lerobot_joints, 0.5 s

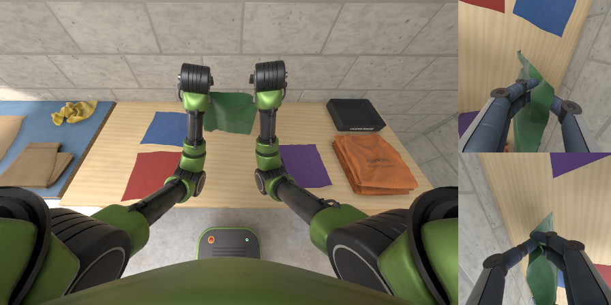R joints -15 35 119 -18 -96 -168, 639 -118 342, 34 0 -94, -93 13 -34, 0, tips 0 -4 141, 12 5 144, -12 5 144. L joints -17 34 118 -19 -94 -167, 641 96 334, 34 -1 -94, 93 12 34, 0, tips 0 3 145, 12 -3 146, -12 -3 147. Torso joints 580. Base. Head 0 58. Camera 104 -1 771, 53 0 -85, 0 -100 0
{"right_j1.pos": -15.3, "right_j2.pos": 35.0, "right_j3.pos": 119.4, "right_j4.pos": -18.3, "right_j5.pos": -95.8, "right_j6.pos": -168.2, "right_grip.pos": 0, "right_thumb_x.pos": 0.0, "right_thumb_y.pos": -4.0, "right_thumb_z.pos": 141.4, "right_index_x.pos": 11.5, "right_index_y.pos": 5.4, "right_index_z.pos": 143.7, "right_middle_x.pos": -11.5, "right_middle_y.pos": 5.3, "right_middle_z.pos": 143.8, "left_j1.pos": -17.4, "left_j2.pos": 34.4, "left_j3.pos": 118.2, "left_j4.pos": -18.9, "left_j5.pos": -94.1, "left_j6.pos": -166.8, "left_grip.pos": 0, "left_thumb_x.pos": 0.0, "left_thumb_y.pos": 3.4, "left_thumb_z.pos": 144.9, "left_index_x.pos": 11.5, "left_index_y.pos": -2.5, "left_index_z.pos": 146.4, "left_middle_x.pos": -11.5, "left_middle_y.pos": -3.5, "left_middle_z.pos": 147.2, "t1.pos": 580.1, "forward.pos": 0.0, "left.pos": 0.0, "turn_left.pos": 0.0, "pan.pos": 0.0, "tilt.pos": 58.0}

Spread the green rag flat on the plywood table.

{"right_j1.pos": -15.3, "right_j2.pos": 35.1, "right_j3.pos": 119.4, "right_j4.pos": -18.4, "right_j5.pos": -95.8, "right_j6.pos": -168.2, "right_grip.pos": 0, "right_thumb_x.pos": 0.0, "right_thumb_y.pos": 10.7, "right_thumb_z.pos": 133.3, "right_index_x.pos": 11.5, "right_index_y.pos": -6.9, "right_index_z.pos": 137.8, "right_middle_x.pos": -11.5, "right_middle_y.pos": -7.5, "right_middle_z.pos": 137.5, "left_j1.pos": -17.6, "left_j2.pos": 34.6, "left_j3.pos": 118.0, "left_j4.pos": -19.2, "left_j5.pos": -94.2, "left_j6.pos": -167.1, "left_grip.pos": 0, "left_thumb_x.pos": 0.0, "left_thumb_y.pos": -20.7, "left_thumb_z.pos": 130.0, "left_index_x.pos": 11.5, "left_index_y.pos": 17.8, "left_index_z.pos": 135.4, "left_middle_x.pos": -11.5, "left_middle_y.pos": 17.5, "left_middle_z.pos": 135.8, "t1.pos": 580.1, "forward.pos": 0.0, "left.pos": 0.0, "turn_left.pos": 0.0, "pan.pos": 0.0, "tilt.pos": 58.0}
